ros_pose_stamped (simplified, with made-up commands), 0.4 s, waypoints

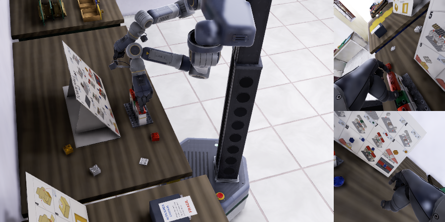R 443 -161 103, 0 0 -100, 94 34 0, 35, tips 15 12 125, 15 81 125, 6 44 74, -9 40 66, -21 39 59. L 335 147 100, 0 0 -100, 36 -93 0, 40, tips 15 -8 124, 15 -81 125, 7 -45 63, -10 -42 56, -22 -42 51. Base. Camera 178 1380 1243, 2 -72 -69, -100 -4 1
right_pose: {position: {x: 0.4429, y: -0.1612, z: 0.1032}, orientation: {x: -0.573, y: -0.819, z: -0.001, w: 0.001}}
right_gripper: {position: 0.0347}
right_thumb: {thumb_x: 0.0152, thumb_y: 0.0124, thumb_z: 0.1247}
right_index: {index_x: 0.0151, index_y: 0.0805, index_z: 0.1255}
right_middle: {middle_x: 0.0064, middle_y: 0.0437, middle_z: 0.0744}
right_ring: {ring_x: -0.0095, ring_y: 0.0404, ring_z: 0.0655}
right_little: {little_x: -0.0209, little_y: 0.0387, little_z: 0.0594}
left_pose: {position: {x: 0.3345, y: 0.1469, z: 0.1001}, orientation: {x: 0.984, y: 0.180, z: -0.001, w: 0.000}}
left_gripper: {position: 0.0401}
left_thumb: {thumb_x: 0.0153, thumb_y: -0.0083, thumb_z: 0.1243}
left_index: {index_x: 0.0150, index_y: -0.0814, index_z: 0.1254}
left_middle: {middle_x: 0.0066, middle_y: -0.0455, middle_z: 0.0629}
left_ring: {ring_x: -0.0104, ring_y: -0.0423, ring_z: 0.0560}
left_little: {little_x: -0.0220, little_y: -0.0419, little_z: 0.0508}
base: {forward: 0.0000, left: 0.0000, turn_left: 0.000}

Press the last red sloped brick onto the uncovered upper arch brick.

right_pose: {position: {x: 0.4429, y: -0.1613, z: 0.1033}, orientation: {x: -0.573, y: -0.819, z: 0.000, w: 0.001}}
right_gripper: {position: 0.0348}
right_thumb: {thumb_x: 0.0153, thumb_y: 0.0123, thumb_z: 0.1247}
right_index: {index_x: 0.0152, index_y: 0.0807, index_z: 0.1255}
right_middle: {middle_x: 0.0065, middle_y: 0.0437, middle_z: 0.0746}
right_ring: {ring_x: -0.0095, ring_y: 0.0405, ring_z: 0.0655}
right_little: {little_x: -0.0207, little_y: 0.0386, little_z: 0.0594}
left_pose: {position: {x: 0.3353, y: 0.1486, z: 0.0998}, orientation: {x: 0.984, y: 0.180, z: 0.000, w: 0.001}}
left_gripper: {position: 0.0248}
left_thumb: {thumb_x: 0.0157, thumb_y: -0.0244, thumb_z: 0.1233}
left_index: {index_x: 0.0162, index_y: -0.0661, index_z: 0.1238}
left_middle: {middle_x: 0.0066, middle_y: -0.0447, middle_z: 0.0634}
left_ring: {ring_x: -0.0106, ring_y: -0.0425, ring_z: 0.0558}
left_little: {little_x: -0.0216, little_y: -0.0419, little_z: 0.0507}
